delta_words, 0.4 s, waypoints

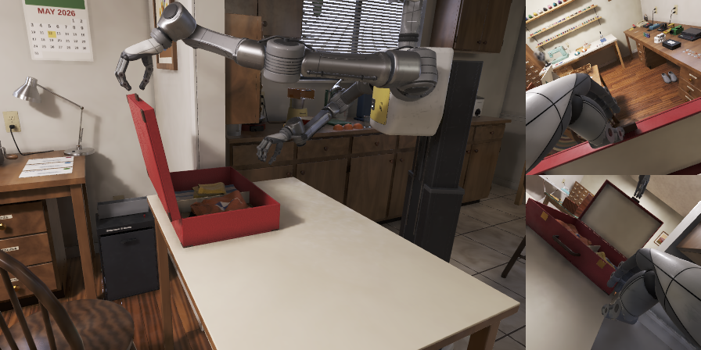R 31 410 1532, -34 90 -28, -69 -44 -58, 32, tips 15 27 134, 24 75 136, 7 75 135, -11 75 132. L -388 65 1093, -19 96 19, 88 8 48, 26, tips 15 -30 134, 25 -73 135, 6 -72 135, -12 -72 132. Base. Camera 522, 1 30 95, 100 -3 0

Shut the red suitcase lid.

R right 0 open 1t500500500m500501500 L down 19 away 1 tipaway 0 open 1t500501500i500501501m501500500r500500500 B500500500
